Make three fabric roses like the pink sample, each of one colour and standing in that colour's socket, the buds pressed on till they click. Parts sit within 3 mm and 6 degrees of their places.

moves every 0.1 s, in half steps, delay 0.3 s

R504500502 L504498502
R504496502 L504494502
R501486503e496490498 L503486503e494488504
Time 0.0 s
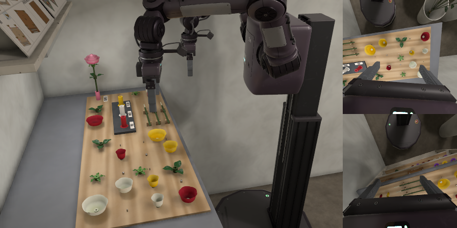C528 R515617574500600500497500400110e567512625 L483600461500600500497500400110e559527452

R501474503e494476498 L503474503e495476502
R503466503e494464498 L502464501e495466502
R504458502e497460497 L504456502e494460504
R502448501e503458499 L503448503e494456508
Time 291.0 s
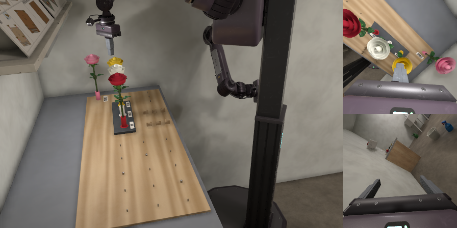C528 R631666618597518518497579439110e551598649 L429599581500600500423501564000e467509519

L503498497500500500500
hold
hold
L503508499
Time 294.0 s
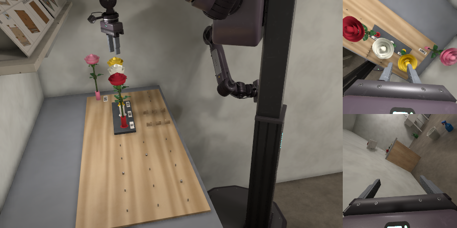C528 R631666617597518518497579439110e551598649 L438593575500600500445500583040e470504510

L540478463498534499500
L538480466498530499500e517484466
L531484472501526498500e514486471
L520490484501514498500
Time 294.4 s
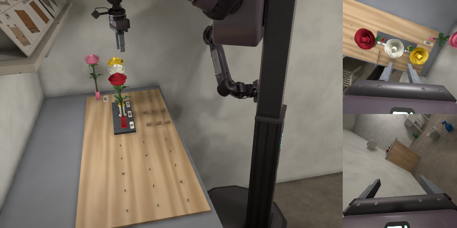C528 R631666617597518518497579439110e551598649 L446588566499600500468500595040e474500499

hold
L503500499
hold
hold
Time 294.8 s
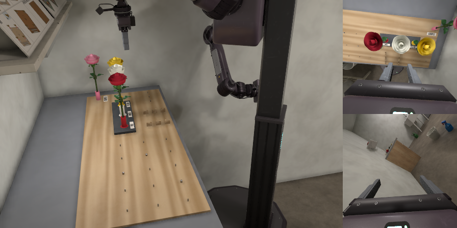C528 R631666617597518518497579439110e551598649 L450586563500600500480500598040e476498495

hold
hold
hold
hold
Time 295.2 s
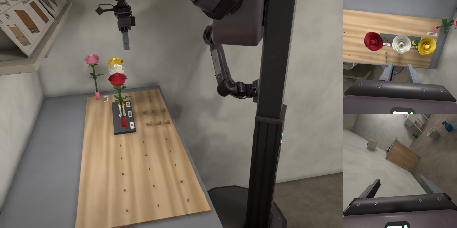C528 R631666617597518518497579439110e551598649 L450586563500600500480500598040e476498495

hold
hold
hold
hold
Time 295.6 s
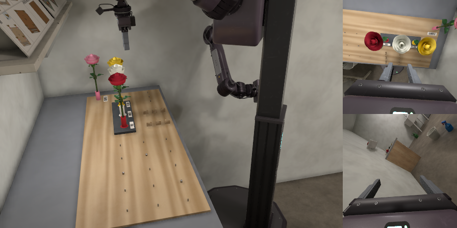C528 R631666617597518518497579439110e551598649 L450586563500600500480500598040e476498495

hold
hold
hold
hold
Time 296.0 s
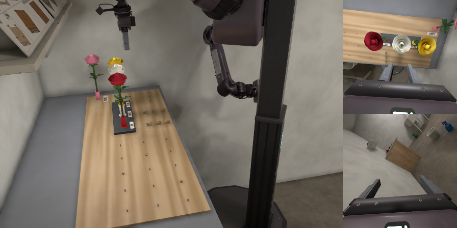C528 R631666617597518518497579439110e551598649 L450586563500600500480500598040e476498495

done
